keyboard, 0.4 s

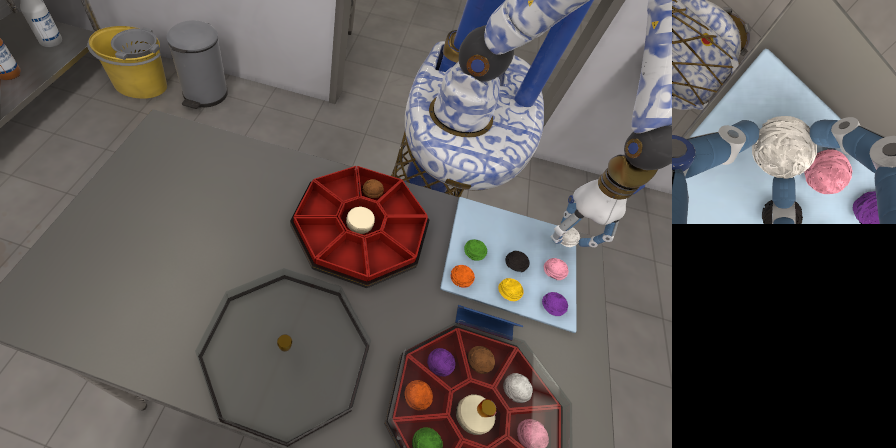R 543 700 474, 0 100 -2, -9 -2 -100, 42, tips 0 -29 147, 25 15 147, -26 15 147. Base. Camera 757, 6 83 56, 100 -7 0

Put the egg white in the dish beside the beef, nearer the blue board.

> a67 r17 w14 x15
